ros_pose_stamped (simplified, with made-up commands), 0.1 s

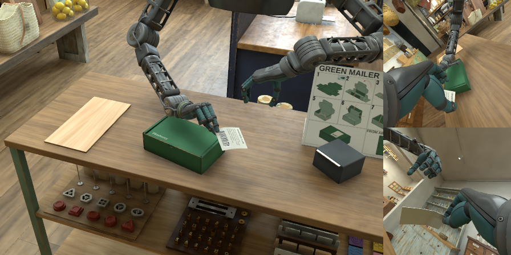R 557 25 1023, 60 70 -38, 24 30 92, 0, tips 15 41 124, 17 52 125, 7 44 63, -10 42 56. L 455 138 1098, 4 -10 -99, 1 99 -10, 60, tips 15 -9 124, 21 -82 125, 4 -85 125, -12 -85 121. Base. Camera 1608 288 1776, -78 -25 -57, -31 95 1
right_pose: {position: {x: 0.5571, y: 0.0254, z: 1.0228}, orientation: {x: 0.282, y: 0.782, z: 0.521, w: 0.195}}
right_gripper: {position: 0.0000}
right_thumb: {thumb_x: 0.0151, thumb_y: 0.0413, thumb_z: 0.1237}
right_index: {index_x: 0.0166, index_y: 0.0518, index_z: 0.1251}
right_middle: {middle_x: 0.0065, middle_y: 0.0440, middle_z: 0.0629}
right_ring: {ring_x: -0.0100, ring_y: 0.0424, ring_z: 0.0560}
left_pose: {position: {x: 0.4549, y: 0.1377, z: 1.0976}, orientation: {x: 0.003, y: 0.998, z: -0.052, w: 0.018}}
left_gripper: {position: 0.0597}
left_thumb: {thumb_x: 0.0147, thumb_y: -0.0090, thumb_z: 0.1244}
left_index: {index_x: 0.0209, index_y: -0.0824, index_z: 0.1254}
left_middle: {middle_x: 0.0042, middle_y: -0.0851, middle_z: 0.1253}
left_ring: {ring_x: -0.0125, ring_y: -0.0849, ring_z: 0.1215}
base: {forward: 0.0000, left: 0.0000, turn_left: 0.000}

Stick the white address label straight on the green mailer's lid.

right_pose: {position: {x: 0.5422, y: -0.0175, z: 1.0212}, orientation: {x: 0.220, y: 0.799, z: 0.538, w: 0.155}}
right_thumb: {thumb_x: 0.0160, thumb_y: 0.0503, thumb_z: 0.1205}
right_index: {index_x: 0.0182, index_y: 0.0406, index_z: 0.1211}
right_middle: {middle_x: 0.0065, middle_y: 0.0439, middle_z: 0.0627}
right_ring: {ring_x: -0.0100, ring_y: 0.0417, ring_z: 0.0564}
left_pose: {position: {x: 0.4584, y: 0.0978, z: 1.0655}, orientation: {x: 0.047, y: 0.998, z: -0.037, w: 0.025}}
left_gripper: {position: 0.0399}
left_thumb: {thumb_x: 0.0148, thumb_y: -0.0200, thumb_z: 0.1244}
left_index: {index_x: 0.0209, index_y: -0.0706, index_z: 0.1254}
left_middle: {middle_x: 0.0042, middle_y: -0.0733, middle_z: 0.1253}
left_ring: {ring_x: -0.0125, ring_y: -0.0731, ring_z: 0.1215}
base: {forward: -0.0003, left: 0.0000, turn_left: 0.000}
